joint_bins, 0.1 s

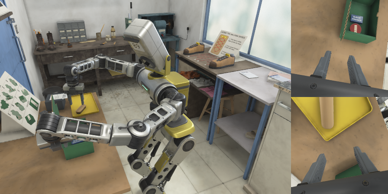R joints 100 48 -90 95 -83 96 -22, 470 -235 948, 1 0 -100, -94 35 -1, 61. L joints 93 35 -70 52 -71 97 -68, 574 216 1011, 0 -53 -85, -100 0 0, 36. Torso joints 330. Base. Camera 488 925 1563, -33 -81 -48, -92 39 -1

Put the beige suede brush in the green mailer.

126 141 128 130 126 127 128 133 128 128 128 128 128 128 128 84 128 128 128 128
